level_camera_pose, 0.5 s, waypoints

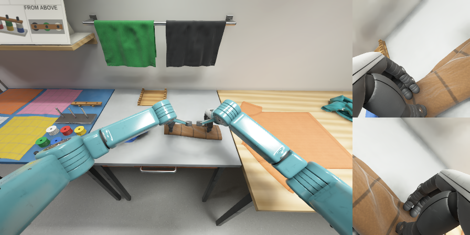R 152 498 433, 1 100 1, 1 -1 100, 20, tips 15 29 124, 21 65 125, 4 64 125. L -24 498 435, 0 100 2, -1 2 -100, 21, tips 15 -29 125, 21 -64 125, 4 -64 125. Base. Head 0 45. Camera 1290, 0 71 71, 100 0 0
R538625358501600501501499600020t500500500i500500500m500500500 L494625359500600502499502400021t500500500i500500500m500500500 B500500500 E500500

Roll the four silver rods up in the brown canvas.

R538625363501600501501499600020 L494625363500600502499502400020t500499499i501499500
